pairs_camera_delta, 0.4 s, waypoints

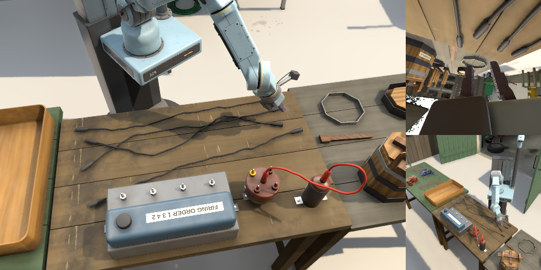R 264 -92 1075, 54 42 73, -57 -46 68, 28. Base. Camera 923, 0 -58 -82

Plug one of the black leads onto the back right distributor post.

position x=-2 y=-15 z=+59 rotation rx=+21.1 ry=+12.5 rz=+8.1 | base forward=+0 left=+0 turn_left=+0.0
